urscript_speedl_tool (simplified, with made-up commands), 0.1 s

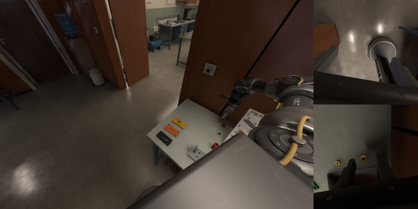R 525 638 505, 1 100 0, 64 -1 77, 43. L -574 274 86, 0 100 0, 88 0 47, 110. Base. Head -28 46. Camera 748, 0 72 70, 100 0 0

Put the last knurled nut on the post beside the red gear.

right: speedl(in_tool([-0.058, -0.039, 0.057, -0.02, -0.35, -0.01]), a=5)
right: rq_move(155)
left: speedl(in_tool([0.000, 0.000, 0.000, 0.00, 0.00, 0.00]), a=5)
left: rq_move(0)
set_base([0.000, 0.000, 0.00])
set_head([0.00, 0.00])
